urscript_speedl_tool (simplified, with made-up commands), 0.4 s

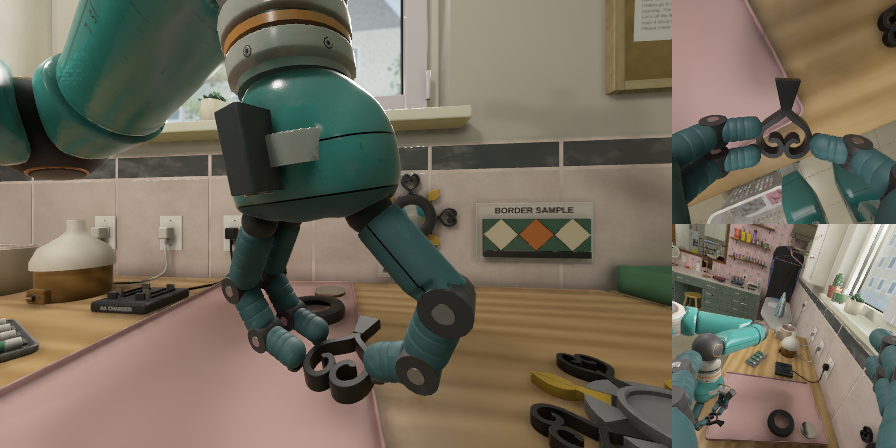R 239 -331 214, -98 7 16, 13 -32 94, 126, tips 0 -75 146, 12 74 147, -12 74 147. L 2 80 135, 14 98 15, 84 -4 -54, 33, tips 0 27 130, 12 -23 131, -12 -24 131. Base. Head 6 0. Camera 1002, 0 0 100, 100 0 0

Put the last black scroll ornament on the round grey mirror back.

right: speedl(in_tool([0.000, 0.000, 0.000, 0.00, 0.00, 0.00]), a=5)
right: rq_move(0)
right: set_thumb([0.000, 0.000, 0.000])
right: set_index([0.000, 0.000, 0.000])
right: set_middle([0.000, 0.000, 0.000])
left: speedl(in_tool([0.069, 0.243, 0.035, -0.16, 0.05, -0.56]), a=5)
left: rq_move(219)
left: set_thumb([0.000, 0.000, 0.000])
left: set_index([0.000, 0.000, 0.000])
left: set_middle([0.000, 0.000, 0.000])
set_base([0.000, 0.000, 0.000])
set_head([0.00, 0.00])
